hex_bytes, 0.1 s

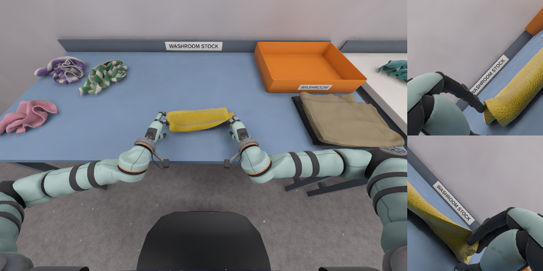R 109 443 309, -11 77 63, -13 -64 75, 26, tips 13 20 104, 17 58 105, 3 58 105. L -152 442 310, 12 77 63, -13 64 -76, 48, tips 11 -11 104, 17 -54 105, 4 -90 105. Base. Head 0 46. Camera 1274, 0 85 53, 100 0 0

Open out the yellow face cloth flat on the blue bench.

8008008008008008008E37F47C68008077D17FE7FD87D80C800800800800800800679800800800800800800800800800800800800800800
